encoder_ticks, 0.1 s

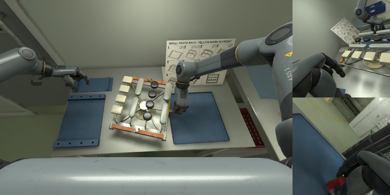R joints 84 42 -132 74 -38 66 8, 429 -182 102, 1 15 -99, -100 -9 -2, 15, tips 18 33 123, 25 65 125, 6 65 125, -14 42 57. L joints 18 86 -34 104 124 -47 -45, 492 321 232, -11 -23 -97, -64 76 -11, 24, tips 17 -18 124, 26 -74 125, 6 -44 75, -13 -40 66. Torso joints 870. Base. Head 0 60. Camera 115 -2 754, 50 0 -86, 0 -100 0
3000,2522,543,2889,1620,2801,2143,15,18,33,123,25,65,125,6,65,125,-14,42,57,2258,3021,1662,3228,3461,1509,1531,24,17,-18,124,26,-74,125,6,-44,75,-13,-40,66,870,0,0,2048,2047,2730

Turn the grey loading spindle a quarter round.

2975,2478,591,2787,1565,2880,2088,1,19,49,117,24,52,121,6,53,120,-13,43,56,2260,3018,1663,3222,3462,1503,1529,24,17,-18,124,26,-74,125,6,-44,75,-13,-41,66,868,0,0,2048,2048,2730
